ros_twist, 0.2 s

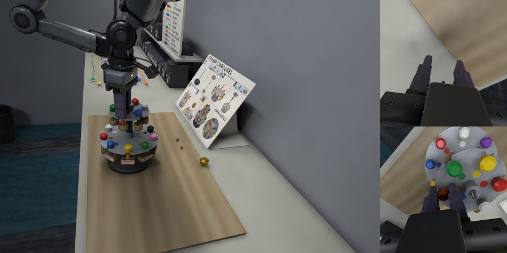R 229 -187 213, 0 0 -100, 39 92 0, 21. L 222 213 74, 0 0 -100, -65 -76 0, 40. Base. Camera 246 -852 537, 23 85 -48, 97 -20 11

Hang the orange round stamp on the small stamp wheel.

right_twist: {linear: {x: 0.003, y: -0.001, z: -0.003}, angular: {x: 0.00, y: 0.00, z: 0.00}}
right_gripper: {position: 0.033}
left_twist: {linear: {x: 0.000, y: 0.000, z: 0.000}, angular: {x: 0.00, y: 0.00, z: 0.00}}
left_gripper: {position: 0.040}
cmd_vel: {linear: {x: 0.000, y: 0.000}, angular: {z: 0.00}}
